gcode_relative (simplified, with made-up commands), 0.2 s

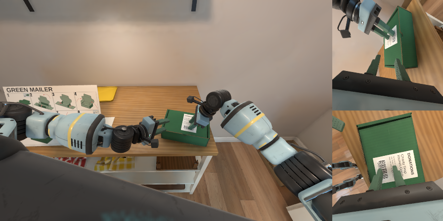R 533 8 89, 7 39 -92, 100 3 8, 29. L 456 125 137, 77 -51 -39, -32 22 -92, 40. Base. Head 15 44. Camera 94 21 593, 69 19 -69, 26 -97 0

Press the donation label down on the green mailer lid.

T1 G91 G1 X0.0 Y0.0 Z2.9 A0.0 B0.0 C0.0 S28.6
T2 G91 G1 X-2.3 Y7.7 Z6.6
